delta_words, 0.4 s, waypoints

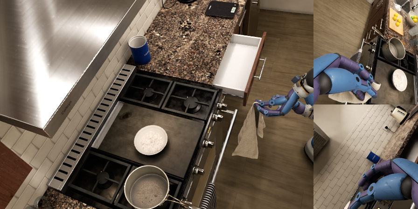R 379 1251 854, -92 -24 -32, -33 0 94, 36, tips 15 16 144, 23 67 142, 6 68 142, -11 68 138. L 245 1004 713, -85 33 41, 11 -66 74, 0, tips 14 -37 143, 24 -47 142, 7 -48 142, -10 -42 138. Camera 2310, -14 79 60, 99 17 0

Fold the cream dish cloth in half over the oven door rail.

R away 1 tipaway 0t500499500r500501500 L right 1 down 1 away 5 tipnear 15 ccw 1 tipleft 6t502480498i497510495m499507497r500499500
